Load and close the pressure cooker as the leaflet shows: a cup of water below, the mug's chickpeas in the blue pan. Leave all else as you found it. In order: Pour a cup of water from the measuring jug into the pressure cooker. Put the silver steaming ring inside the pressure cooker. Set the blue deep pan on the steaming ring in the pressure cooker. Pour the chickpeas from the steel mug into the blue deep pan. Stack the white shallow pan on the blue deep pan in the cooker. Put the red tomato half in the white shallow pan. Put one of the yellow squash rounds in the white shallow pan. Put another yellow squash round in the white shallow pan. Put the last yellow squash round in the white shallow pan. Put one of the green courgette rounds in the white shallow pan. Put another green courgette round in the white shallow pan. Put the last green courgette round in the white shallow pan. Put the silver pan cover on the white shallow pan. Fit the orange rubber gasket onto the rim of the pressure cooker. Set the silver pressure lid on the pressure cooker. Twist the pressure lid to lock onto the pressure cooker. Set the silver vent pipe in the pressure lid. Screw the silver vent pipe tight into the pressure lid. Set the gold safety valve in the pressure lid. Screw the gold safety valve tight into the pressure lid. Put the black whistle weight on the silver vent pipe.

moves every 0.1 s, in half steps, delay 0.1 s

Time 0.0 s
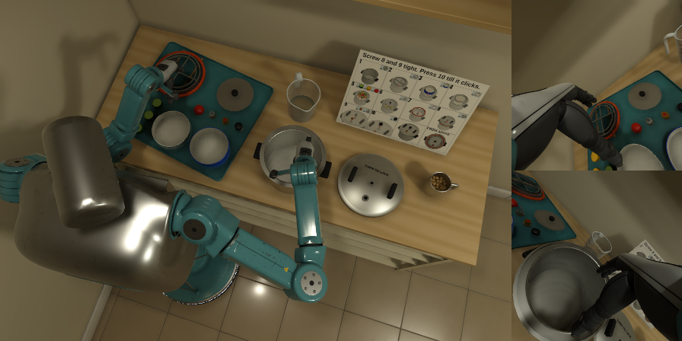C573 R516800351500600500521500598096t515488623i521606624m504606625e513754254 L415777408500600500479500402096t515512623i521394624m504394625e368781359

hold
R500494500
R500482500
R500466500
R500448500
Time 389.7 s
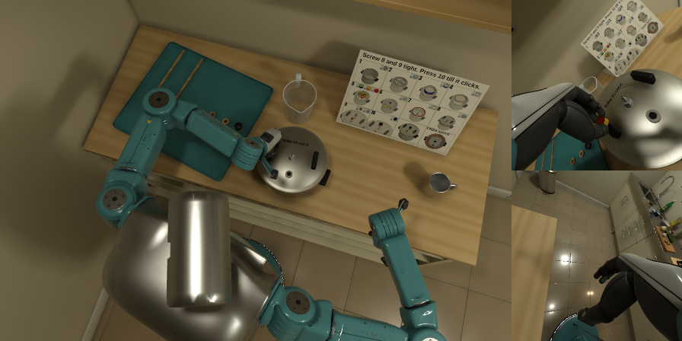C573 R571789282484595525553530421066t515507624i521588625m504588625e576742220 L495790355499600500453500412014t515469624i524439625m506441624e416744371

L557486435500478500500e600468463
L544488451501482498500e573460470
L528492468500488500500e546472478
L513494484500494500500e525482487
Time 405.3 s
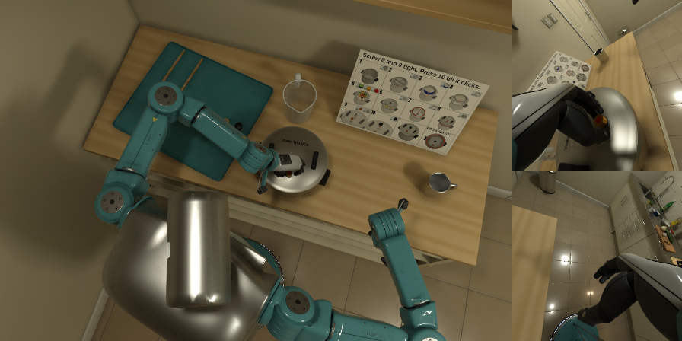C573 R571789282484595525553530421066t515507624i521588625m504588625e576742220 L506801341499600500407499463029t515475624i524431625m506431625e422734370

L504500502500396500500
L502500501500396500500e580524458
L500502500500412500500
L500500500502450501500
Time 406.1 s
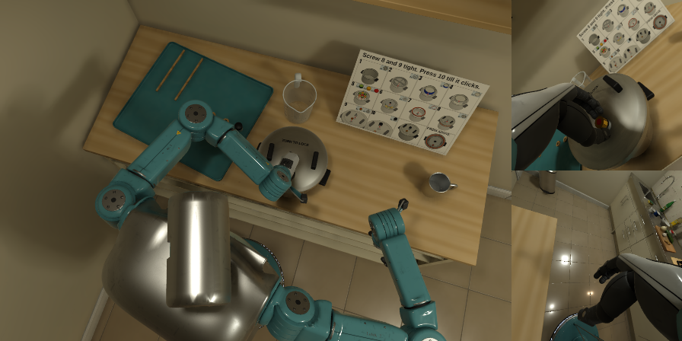C573 R571789282484595525553530421066t515507624i521588625m504588625e576742220 L507801341501600500470500405029t515475624i524431625m506431625e441742360

Li500501500m500502500
Lt500496500i500504500m500505500
Lm500505500
Li500505500m500506500
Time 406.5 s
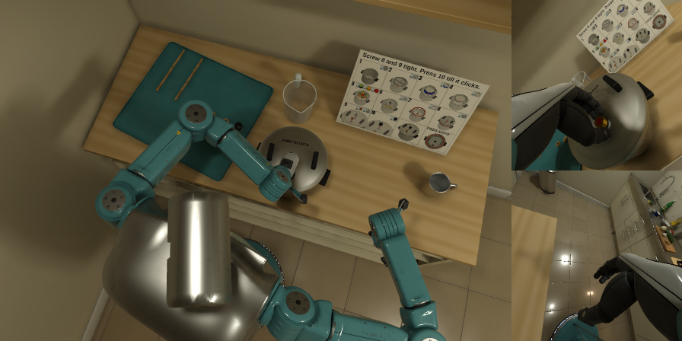C573 R571789282484595525553530421066t515507624i521588625m504588625e576742220 L507801341500600500469500405025t515473624i524433625m506434626e441742360

Lt500497501i500505500m500506500
Lt500497501i500505500m500506500
Lt500496500i500505500m500500499
Lt500501500i500505500
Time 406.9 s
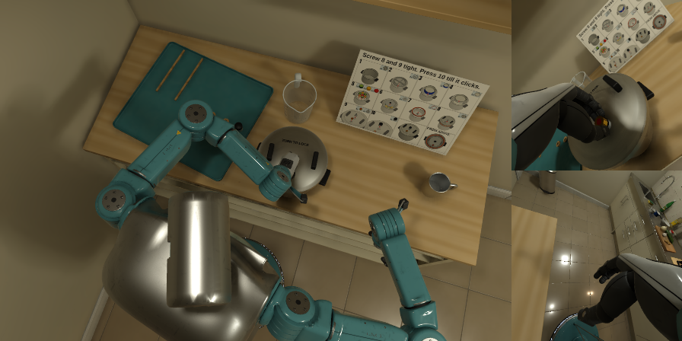C573 R571789282484595525553530421066t515507624i521588625m504588625e576742220 L507801341500600500469500405017t515471625i524439625m507439626e441742360

Lt500498499i500501500m500503499
Lt500492498i499502499m500506499
Lt501486497i499504498m499508498
Lt501485496i499505498m499508497
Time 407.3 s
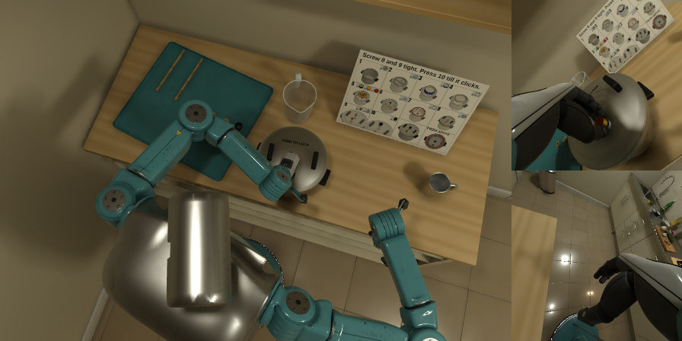C573 R571789282484595525553530421066t515507624i521588625m504588625e576742220 L507801341500600500469500405016t515470625i524440625m507439626e441742360

hold
Li499506498m500508497
L500500500500502500500
L500500500500532500500t501486496
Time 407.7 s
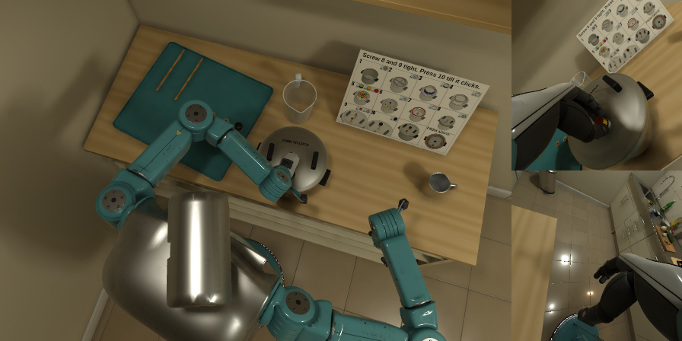C573 R571789282484595525553530421066t515507624i521588625m504588625e576742220 L507801341500600500469500405014t515469624i524440625m506439626e441742360

L500500500500572500500m500509496
L500500500500598500500e426468543
L498502499500604500500t501484495i499506498
L498500499500602500500t501482494i499507497m499510496
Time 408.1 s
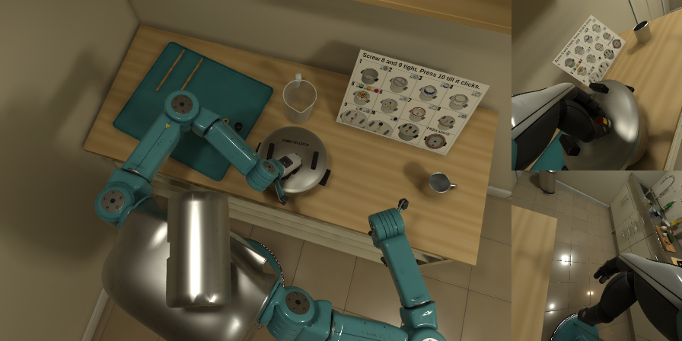C573 R571789282484595525553530421066t515507624i521588625m504588625e576742220 L507801341500600500425500434014t516469625i524441625m507439626e432739366

L498502499499602502500t500482494e441468523
L498502499499592502500
L498500499498578499500i498507498e488450504
L497502501498570499500
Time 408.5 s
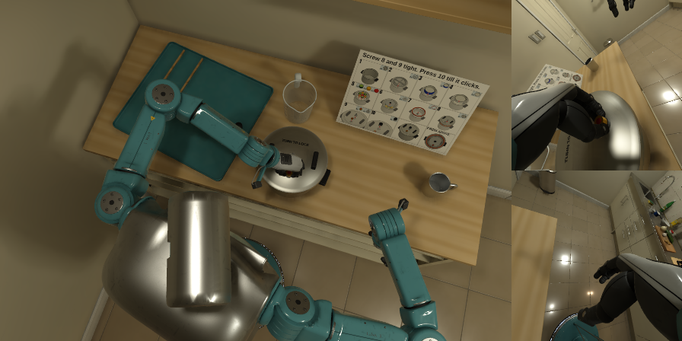C573 R571789282484595525553530421066t515507624i521588625m504588625e576742220 L507801341500600501400500497014t516468624i524441625m506439626e420732371

L497502501500566500500
L499500502500562500500
L499500502500560500500e499558502
L499500502500568500500e501594498
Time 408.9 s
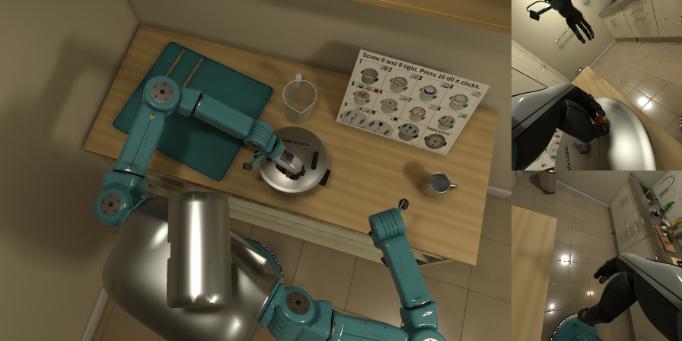C573 R571789281484595525553530421066t515507624i521588625m504588625e576742220 L507801341500600500409500542014t516468624i524440625m506439626e421726371

L499502502500584500500
L498502504500596500500
L498500504502602501500
L499502502502602501500t499484495
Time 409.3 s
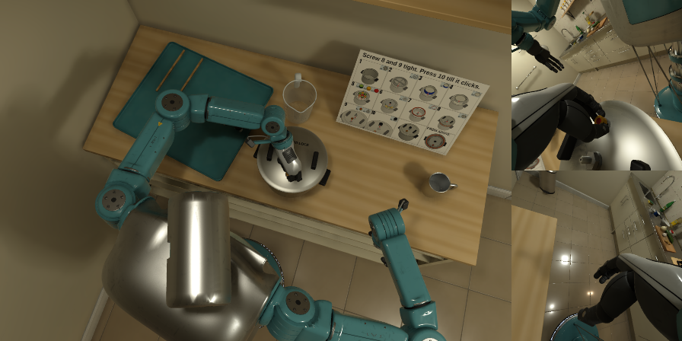C573 R571789281484595525553530421066t515507624i521588625m504588625e576742220 L506801341500600499450501587014t516468624i524440625m506439626e425742368

L498502504502604501500
L499500502500588500500
L499500502500550500500
hold
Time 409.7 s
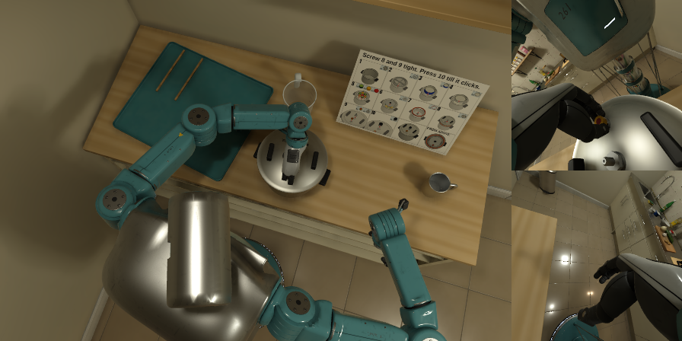C573 R571789281484595525553530421066t515507624i521588625m504588625e576742220 L506801341500600499514501599014t516468624i524441625m506439626e444744358

hold
hold
L499500502502500501500t499490497i499504498m500506497
Lt500498500i500501500m500501500
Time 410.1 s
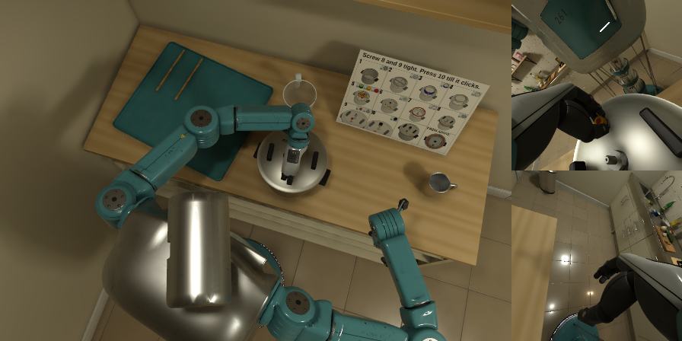C573 R571789281484595525553530421066t515507624i521588625m504588625e576742220 L506801341500600499517501599014t516468624i524441625m506439626e446744357

Lt500501500i500499500m500499500
Lt500502500i500499500m500499500
Lt500502500i500498500m500498500
Lt500503500i500497500m500498500
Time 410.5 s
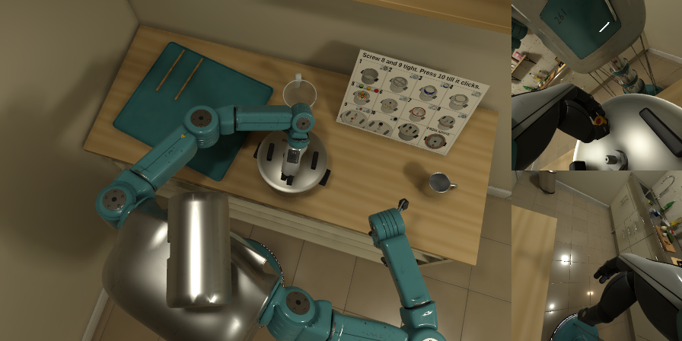C573 R571789281484595525553530421066t515507624i521588625m504588625e576742220 L506801341500600500517500599018t516470625i524439625m506437626e446744357

Lt500505500i500493500m500493499
hold
Lm500496499
hold
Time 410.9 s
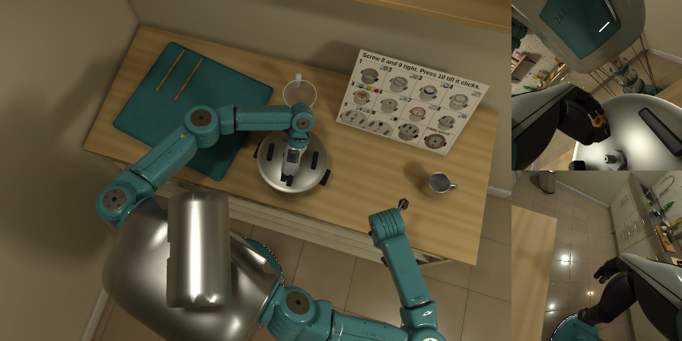C573 R571789282484595525553530421066t515507624i521588625m504588625e576742220 L506801342500600500517500599029t515475625i524432625m506430625e446744357

L501500498500484500500m500501500
L501502498500446500500e449498535
L500502500500412500500
L497498501500398500500
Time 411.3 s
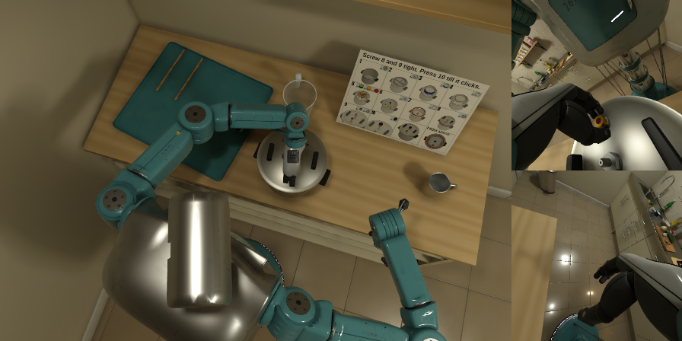C573 R571789281484595525553530421066t515507624i521588625m504588625e576742220 L506802341500600501492499600030t515475625i524432625m506431625e441744360

L499498497499398497500e408488544
L501498498499400497500
L501500498498404499500e442450526
L501500498498418499500
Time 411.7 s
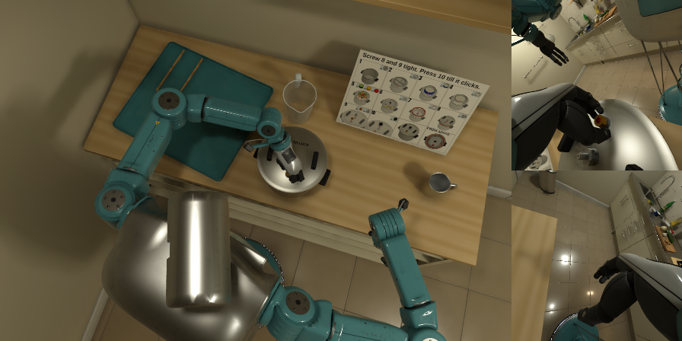C573 R571789282484595525553530421066t515507624i521588625m504588625e576742220 L506802341500600501422499562030t515475625i524431625m506431625e421738370

L501498498498432499500e489442506
L502498496498436499500
L501500498498436499500
L501500498500432500500
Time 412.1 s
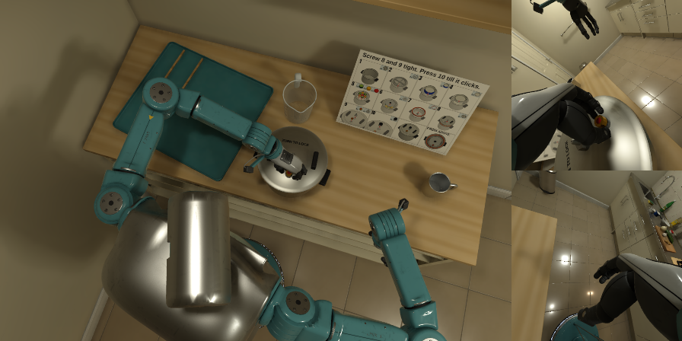C573 R571789282484595525553530421066t515507624i521588625m504588625e576742220 L506801341500600500403500525030t515475625i524431625m506431625e419730371

L502500501500428500500
L504500502501418498500e522530494
L504500502501406498500
L504498500501398498500e562530476
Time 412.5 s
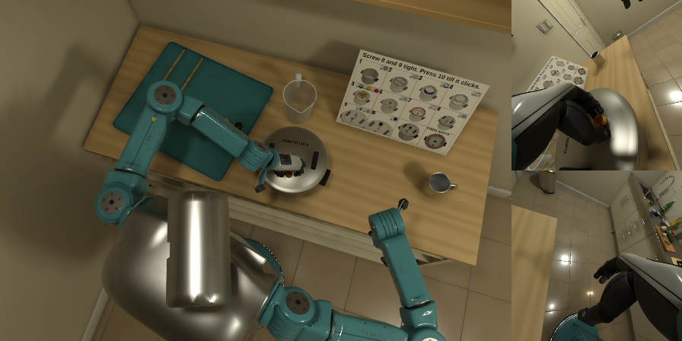C573 R571789282484595525553530421066t515507624i521588625m504588625e576742220 L507802341500600500408500461030t515475625i524431625m506431625e424735370

L504498502500396500500
L502500501500396500500e580526459
L502500501500400500500
L500500500500434500500
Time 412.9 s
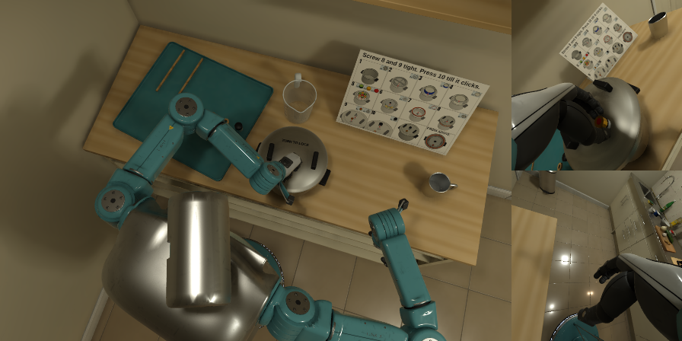C573 R571789281484595525553530421066t515507624i521588625m504588625e576742220 L507801341501600500458500409030t515475625i524431625m506431625e439741362

L498502499502472501500
L499500502502494501500
L500500500
Lt500497500i500502500m500502500
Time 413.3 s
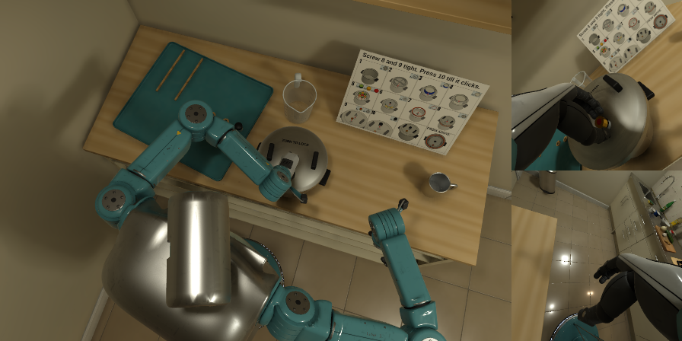C573 R571789282484595525553530421066t515507624i521588625m504588625e576742220 L507801341500600500470501405030t515475625i524431625m506431625e441742360

Lt500494500i500505500m500505500
hold
Lt500495500i500505500m500505500
Lt499500500i500505500m500505500
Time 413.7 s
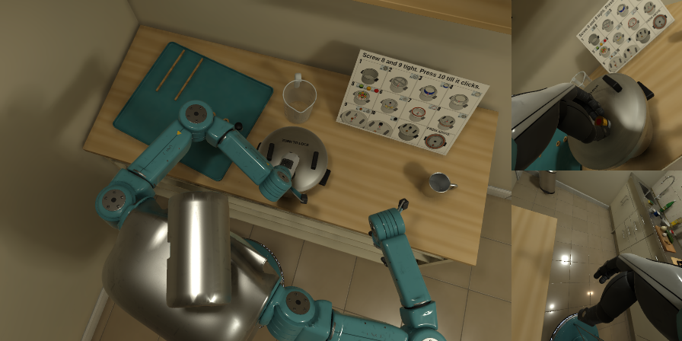C573 R571789282484595525553530421066t515507624i521588625m504588625e576742220 L507801341500600500469500405020t516471625i524436625m506436625e441742360

Lt500501500i500505500m500505500
Li500505500m500501500
Li500505500
Lt500495499i500501500m500503499
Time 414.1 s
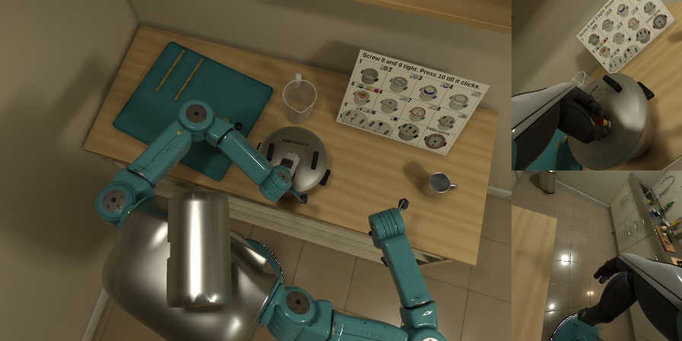C573 R571789282484595525553530421066t515507624i521588625m504588625e576742220 L507801341500600500469501405018t515472625i524441626m506438626e441742360

Lt500489497i499504498m500506498
Lt501486496i498505497m500507497
hold
L500500500500504500500t501487497i499506498m500507497
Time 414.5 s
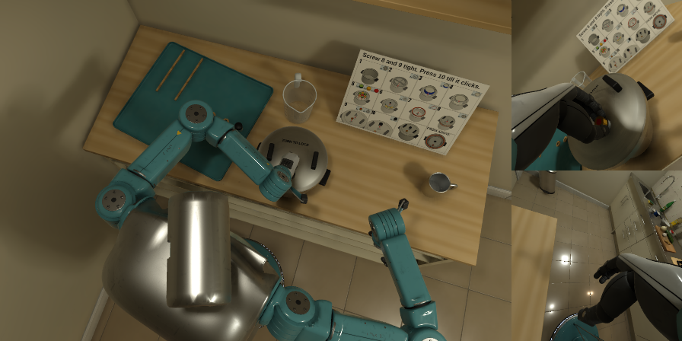C573 R571789282484595525553530421066t515507624i521588625m504588625e576742220 L507801341500600500469500405015t515470624i524441625m506439625e441742360

L500500500500538500500e475484518
L500500500500576500500
L498500499500598500500t501487496m500508497
L498502499499602502500t500486496i498507498e424472538
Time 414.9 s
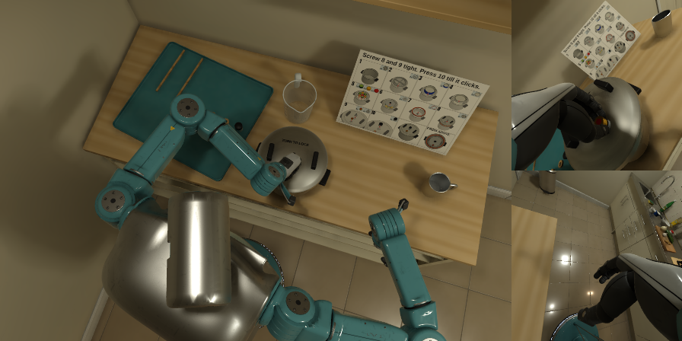C573 R571789282484595525553530421066t515507624i521588625m504588625e576742220 L507801341500600500438500422014t516469625i524441625m506439625e436740364

L498502499499604502500t500484495m499509497
L496502498498602499500t500483494i498508497m499509496e441466521
L496502500498590499500t500483495
L496502500498576499500t500484495e490450502
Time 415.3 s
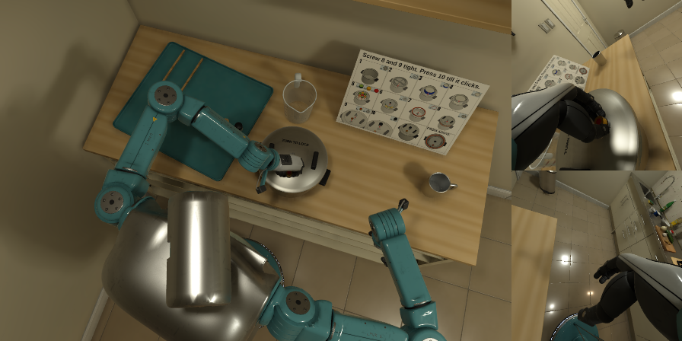C573 R571789282484595525553530421066t515507624i521588625m504588625e576742220 L507801341500600500401500484014t516468624i524441625m506439625e422733370

L497502501499568502500m500510496
L499502502499562502500
L499502502500558500500
L499500502500558500500e494558504
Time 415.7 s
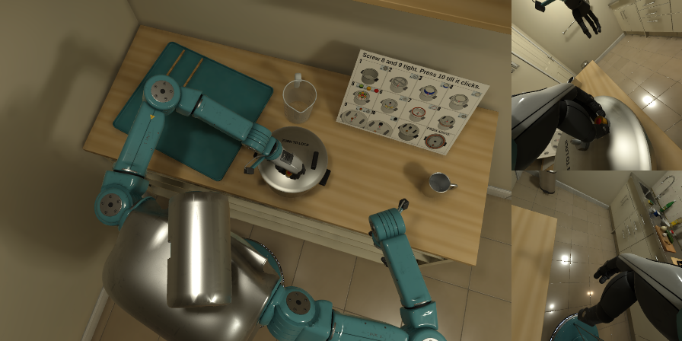C573 R571789281484595525553530421066t515507624i521588625m504588625e576742220 L507801341500600500405500532014t516468624i524441625m506439625e421725370

L499500502500566500500e496594500
L498502504500580500500e520592489
L498502504500594500500
L498502504502602501500
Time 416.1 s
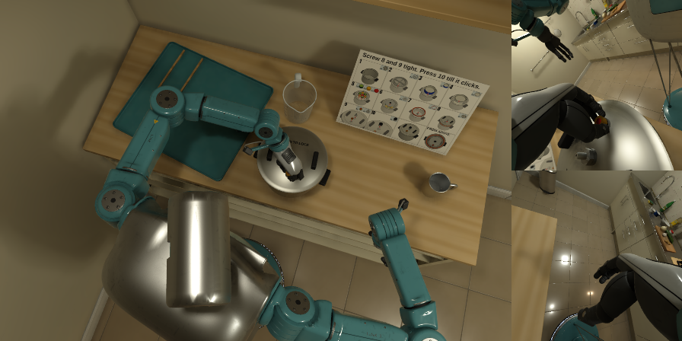C573 R571789281484595525553530421066t515507624i521588625m504588625e576742220 L506801341500600500434500575014t516468624i524441625m506439625e422740370

L498502504502604501500
L498502504503604499500t498485495
L498500504500592500500e585488446
L499500502500554500500
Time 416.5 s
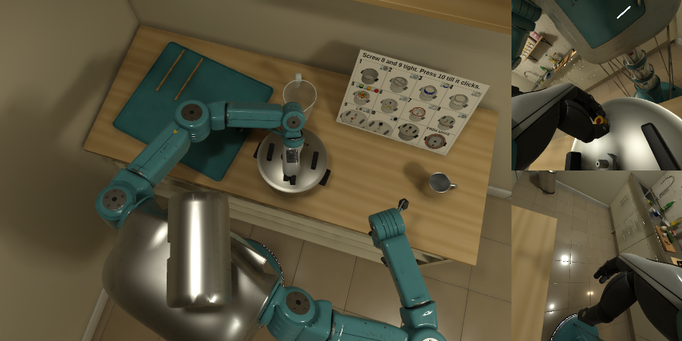C573 R571789282484595525553530421066t515507624i521588625m504588625e576742220 L506801341500600499509501600014t516468624i524441625m506439625e443744359

L499500502502518501500
L499500502
hold
Lt499490497i499505498m500507497
